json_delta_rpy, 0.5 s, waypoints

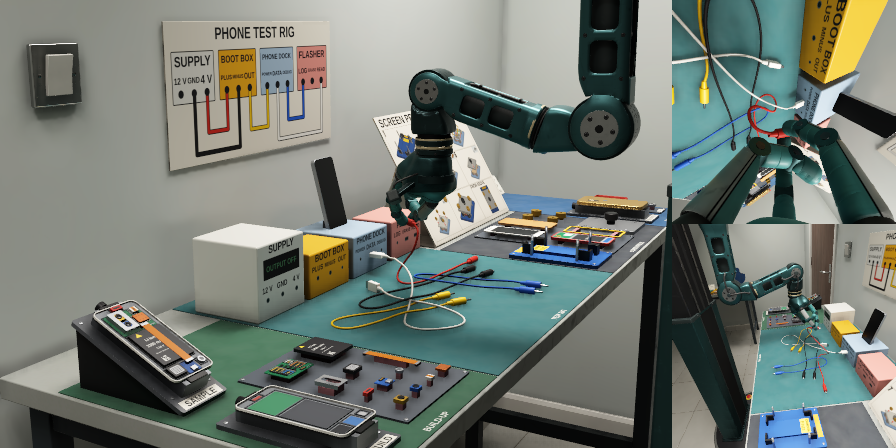R 392 -6 130, 53 -34 -78, 66 -42 63, 19, tips 0 30 107, 6 3 153, -15 9 156. Base. Camera -381 1265 454, 57 -79 -22, -81 -59 -1

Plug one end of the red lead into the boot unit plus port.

{"arm": {"position": {"x": 25.0, "y": 98.5, "z": -49.3}, "rotation": {"roll": 3.5, "pitch": 4.9, "yaw": 18.9}, "grip": 0.03, "thumb": {"thumb_x": 0.0, "thumb_y": 0.3, "thumb_z": 0.4}, "index": {"index_x": -12.0, "index_y": -7.0, "index_z": -7.2}, "middle": {"middle_x": 17.0, "middle_y": -10.0, "middle_z": -9.0}}, "base": {"forward": 0.1, "left": 0.0, "turn_left": 0.0}}
